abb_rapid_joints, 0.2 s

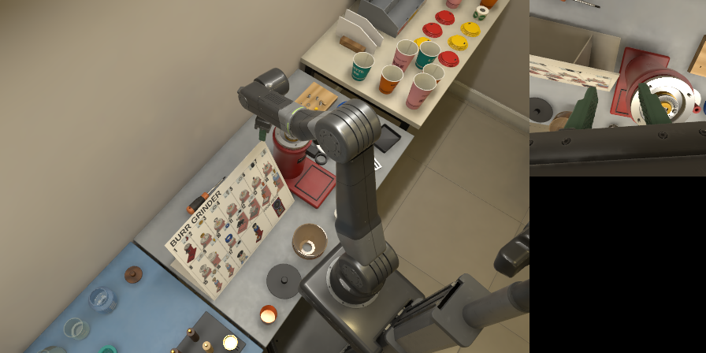R joints 5 33 81 1 63 -33, 566 -107 340, 5 2 -100, 45 -89 1, 50. Torso joints 532. Base. Camera 37 448 1450, 32 -35 -88, -69 -73 3
MoveAbsJ [5.2,33.3,81.0,1.3,62.8,-32.7], vmax, fine, tool0;
g_MoveTo 49.6;
Set_torso [531.8];
Set_base [0.0,0.0,0.0];

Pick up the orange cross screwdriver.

MoveAbsJ [-0.6,34.7,79.0,3.6,62.2,-39.4], vmax, fine, tool0;
Set_base [-0.1,0.1,0.0];
